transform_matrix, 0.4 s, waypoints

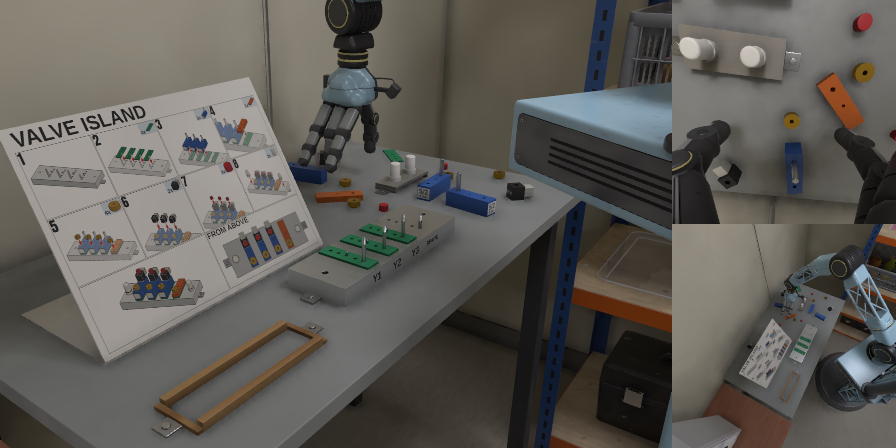R 767 154 71, 2 1 -100, -55 84 -1, 124, tips 0 -76 177, 30 125 157, 0 71 178, -30 124 157. Base. Camera -406 702 460, 84 -37 -39, -40 -91 -1
matrix: -0.836 -0.548 0.022 0.767 -0.548 0.836 0.006 0.154 -0.022 -0.007 -1.000 0.071; gripper: 0.124; thumb: 0.000 -0.076 0.177; index: 0.030 0.125 0.157; middle: 0.000 0.071 0.178; ring: -0.030 0.124 0.157
base: 0.000 0.000 0.000

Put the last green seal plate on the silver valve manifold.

matrix: -0.949 -0.316 0.019 0.769 -0.315 0.949 0.007 0.128 -0.021 0.001 -1.000 0.083; gripper: 0.098; thumb: 0.000 -0.065 0.176; middle: 0.000 0.054 0.178
